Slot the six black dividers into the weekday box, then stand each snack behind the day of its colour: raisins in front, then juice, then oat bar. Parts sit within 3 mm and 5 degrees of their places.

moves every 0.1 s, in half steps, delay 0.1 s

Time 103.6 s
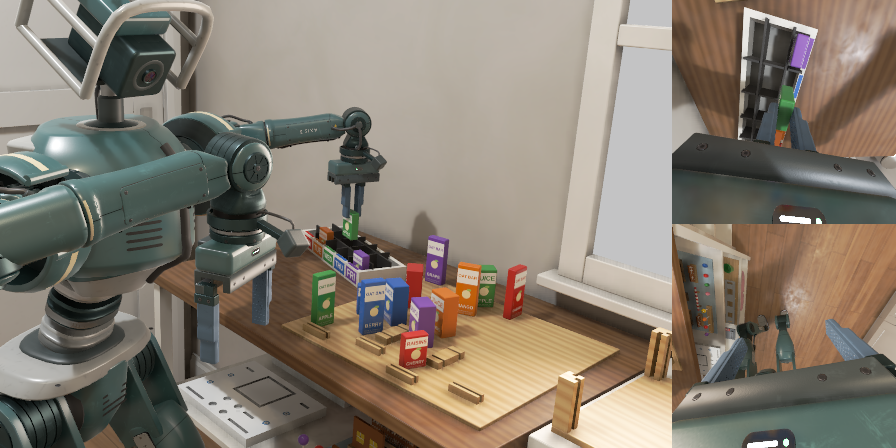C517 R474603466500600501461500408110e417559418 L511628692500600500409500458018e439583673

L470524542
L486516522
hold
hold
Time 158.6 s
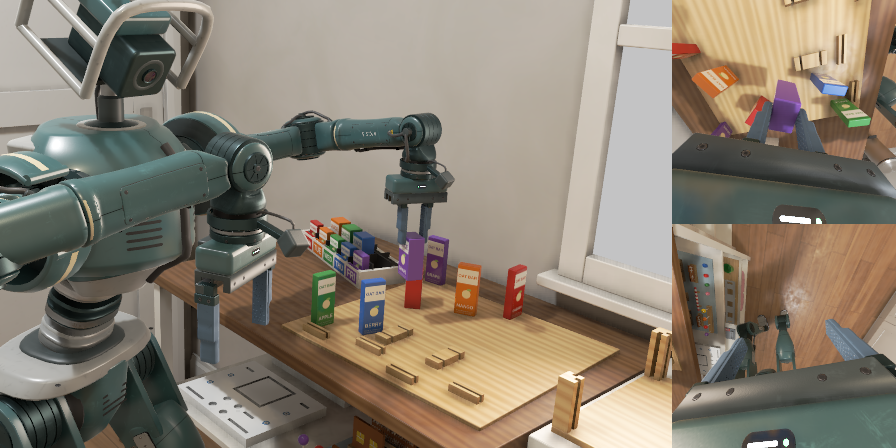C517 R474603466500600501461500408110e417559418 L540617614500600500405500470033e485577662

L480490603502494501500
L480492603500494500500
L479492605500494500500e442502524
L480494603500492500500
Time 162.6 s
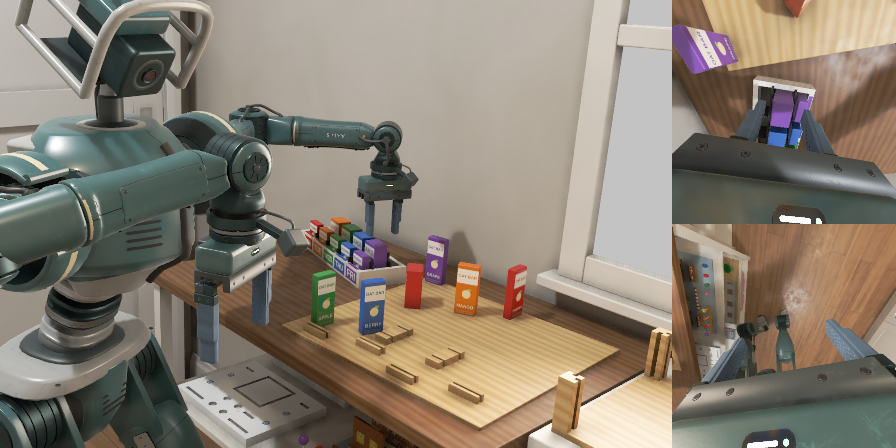C517 R474603466500600500461500408110e417559418 L533630664501600500405501469050e458576672

L543500411499538502500
L543500411500538500500
L540498412500538500500
L538498418498536499500
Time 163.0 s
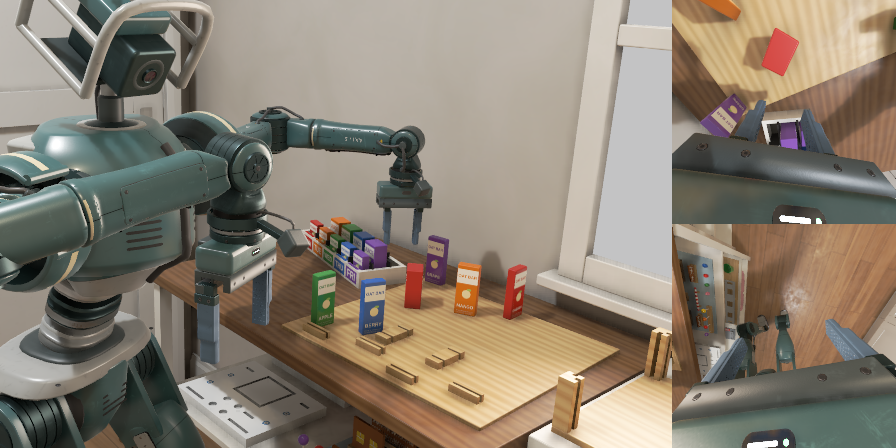C517 R474603466500600500461500408110e417559418 L541630647500600501400500493050e468576670

L531500432498526499500
L522500451500516500500
L511500474
hold
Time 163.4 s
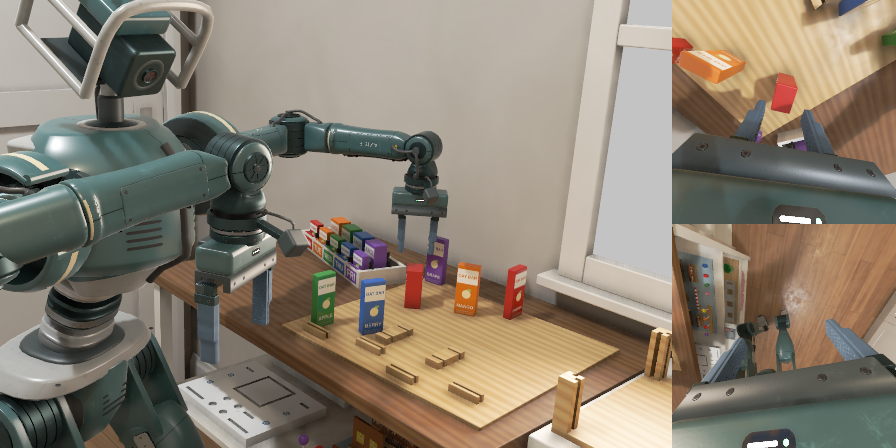C517 R474603466500600500461500408110e417559418 L547630634500600500401500511050e479577665

hold
hold
L500500500
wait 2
L500524500500502500500
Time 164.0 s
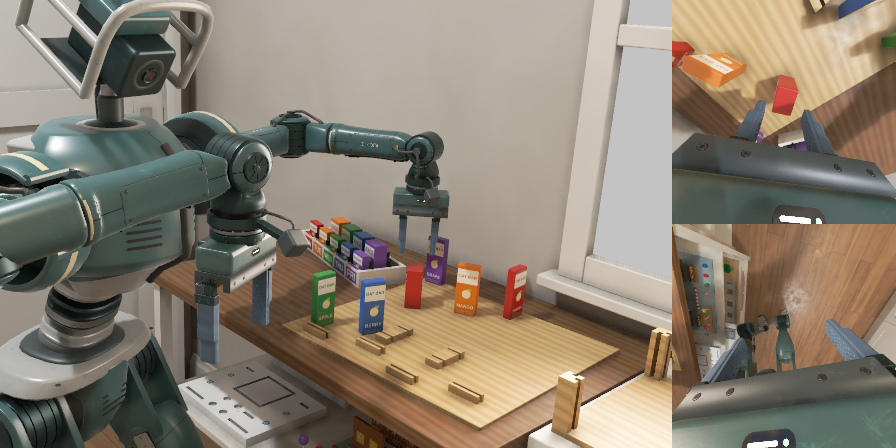C517 R474603466500600500461500408110e417559418 L547630634500600500401500511050e479577665

L500548500500504500500
L500556500
L500548500
L500530500
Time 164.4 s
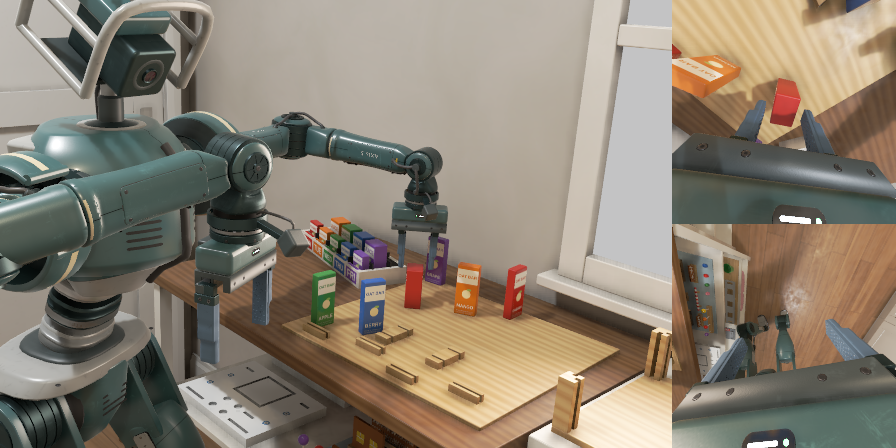C517 R474603466500600501461500408110e417559418 L547640634500600500401500512050e479578665

L500510500
hold
L500498500500500500482
hold
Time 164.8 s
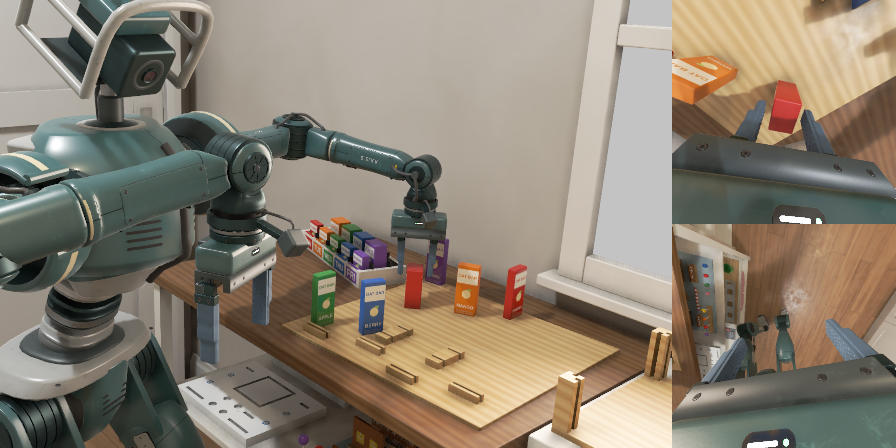C517 R474603466500600501461500408110e417559418 L547641634500600500401500512046e479578665

L500500500
hold
hold
hold
L499472502500500500497
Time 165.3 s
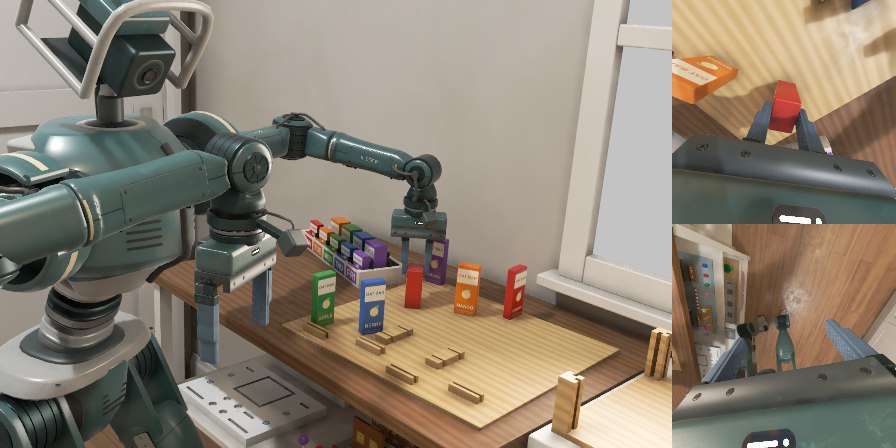C517 R474603466500600501461500408110e417559418 L547641634500600500401500512033e479578665

L498444506500500500496
L491424518500500500508
L483420534
L473428556500494500500
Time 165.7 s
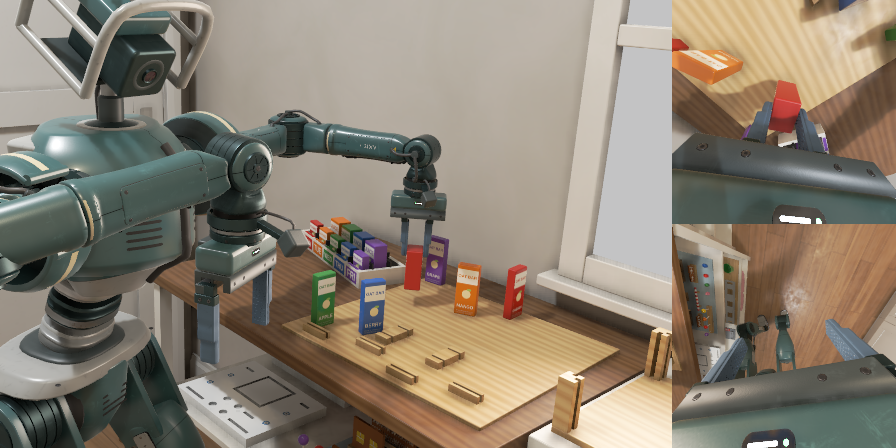C517 R474603466500600501461500408110e417559418 L545627638500600500401500513033e476576667

L464440576500486500500e450500520
L457456591500482500500e443504522
L454470598500482500500e442504519
L455478601500482500500e445502516
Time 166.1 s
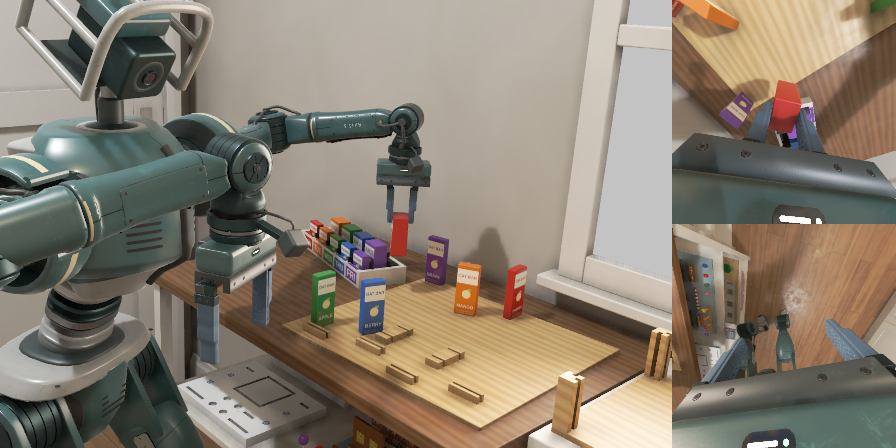C517 R474603466500600500461500408110e417559418 L536617656500600500400500501033e464577671

L453478600499482502500e451502512
L453478600499482502500
Re498500499 L453478600502482501500e457486506
L453478600502482501500e456470503
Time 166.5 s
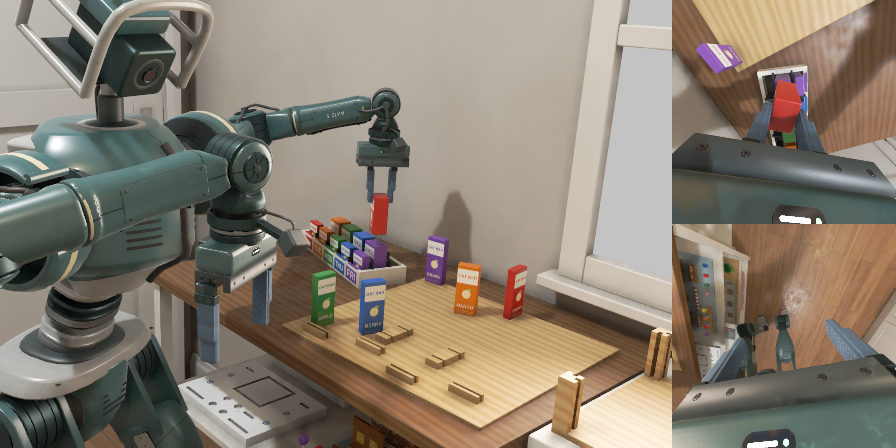C517 R474603466500600501461500408110e417559418 L526613678500600499401500487033e454576673

L454476598500482500500e468460501
L456476599500480500500e473468499
L456476599502480501500e486468497
L453476600502482501500e492472497
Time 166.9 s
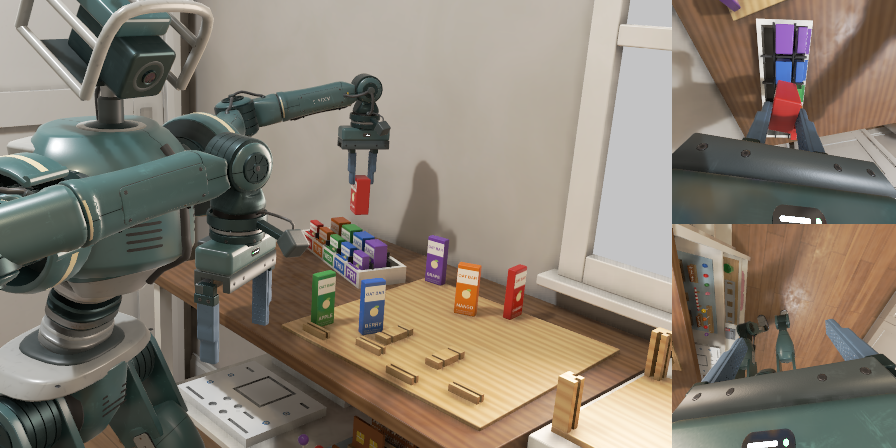C517 R474603466500600500461500408110e417559418 L518608697500600499403499475033e449570673

L453478600502482501500
L453484600501480498500
L456498597500482500500
L464526581502488501500
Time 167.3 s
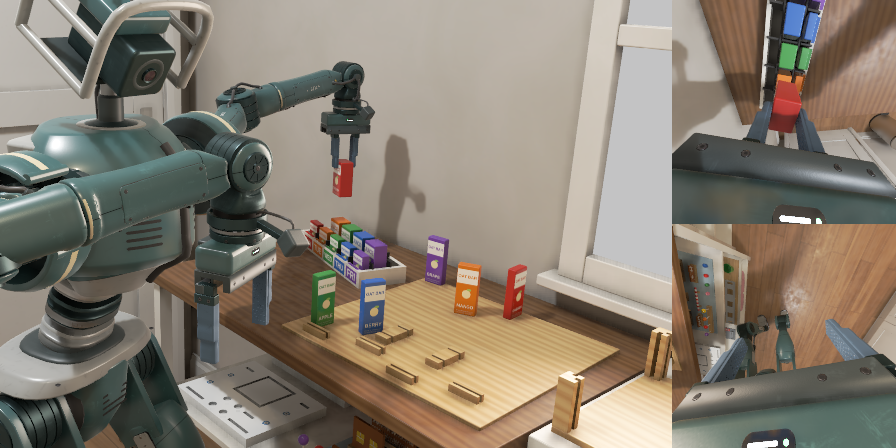C517 R474603466500600501461500408110e416559418 L508604718500600499408500462033e450566673

L474556561502494501500
L485576537
L492582516
L499572504
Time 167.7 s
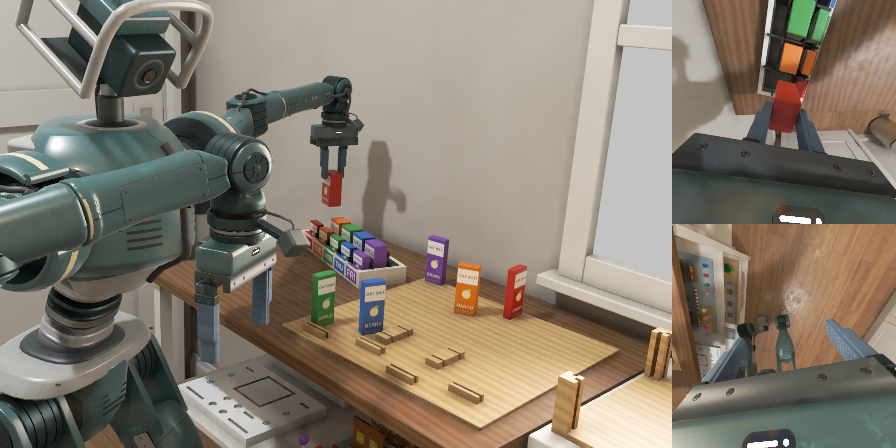C517 R474603466500600501461500408110e416559418 L503617730500600500409500458033e455569672

L500554500
L501530498
hold
hold
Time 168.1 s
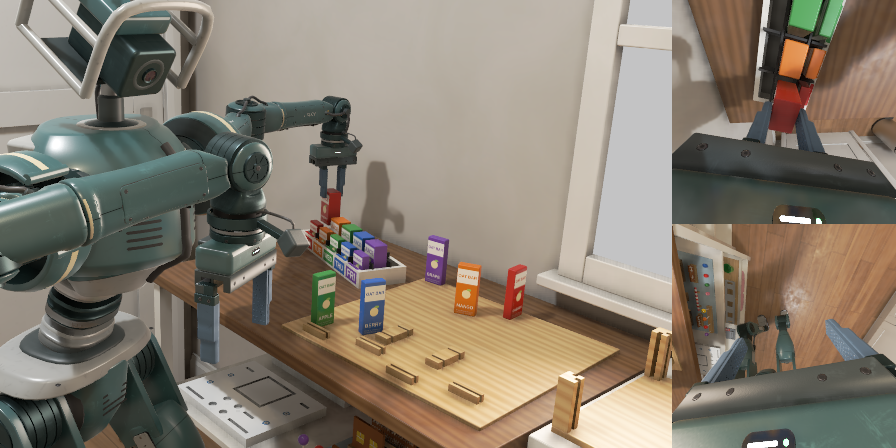C517 R474603466500600501461500408110e416559418 L503627730500600500409500458033e454572673

hold
hold
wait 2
L502518501
L501540503e503518499
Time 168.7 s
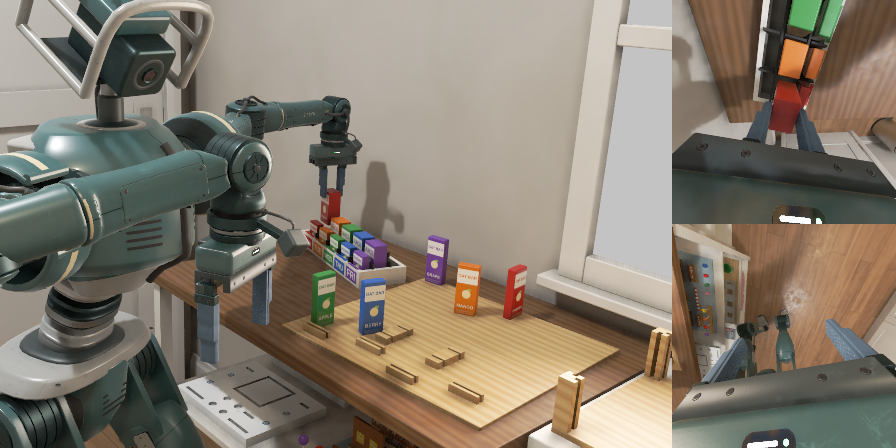C517 R474603466500600501461500408110e417559418 L503628730500600500409500458033e454572673

L501552503e504526501
L502554501
L503544499
L500530500
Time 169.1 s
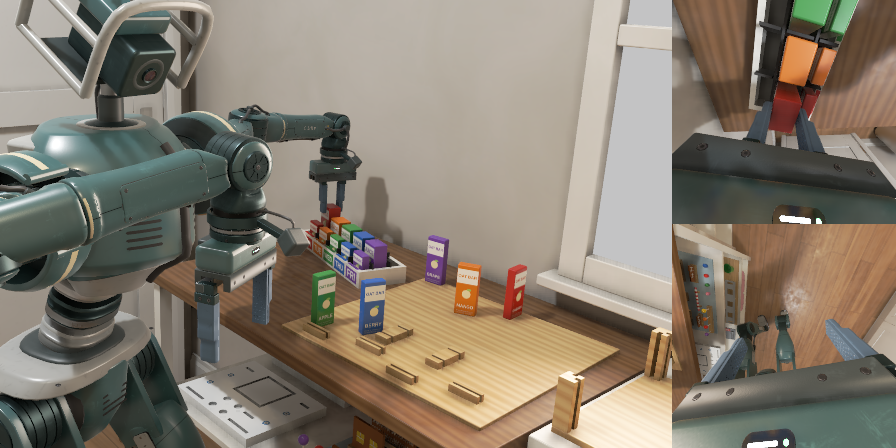C517 R474603466500600500461500408110e417559418 L503639730500600500409500458033e455577673

L498514499
hold
hold
L500498500
L500500500500500500511
